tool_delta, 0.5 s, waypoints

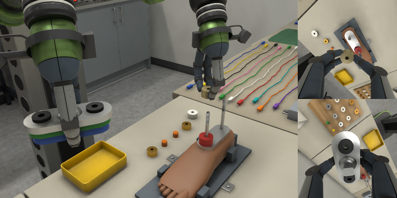R -118 216 333, -2 100 4, -31 -5 95, 30, tips 0 -24 145, 12 23 146, -12 23 146. L 124 276 565, -1 100 3, 17 3 -98, 23, tips 0 21 145, 12 -19 146, -12 -19 146. Base. Camera 464, -2 47 88, 100 4 0

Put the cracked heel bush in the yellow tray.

R501500499500500500485t500523492i500480492m500480493 L359493509500502532485t500491497i500508498m500505498 B500500500
